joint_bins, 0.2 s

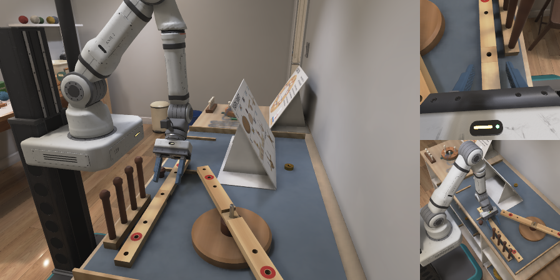R joints -3 38 140 -85 45 -3, 388 -138 57, 0 -70 -71, -100 0 0, 59. Torso joints 522. Base. Camera 663 -793 480, -20 90 -39, 98 21 -1

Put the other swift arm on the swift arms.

129 136 126 121 128 137 136 128 128 128 128
